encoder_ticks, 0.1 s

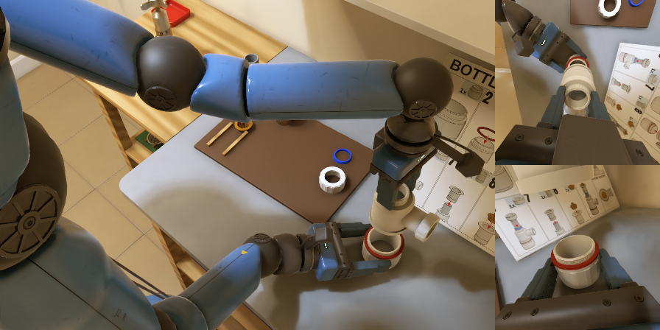R joints -21 -3 63 -100 -47 -61, 528 -212 30, 87 -43 -24, -44 -90 0, 68. L joints -43 53 42 0 -94 139, 540 -217 212, 1 -1 -100, 100 10 1, 40. Torso joints 758. Camera 135 -481 884, 30 54 -79, 81 -58 -9
1805,2012,2762,915,1517,1349,68,1556,2645,2521,2048,983,3627,40,758

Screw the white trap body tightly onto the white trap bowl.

1803,2010,2766,918,1515,1347,58,1555,2645,2520,2048,986,3628,28,758
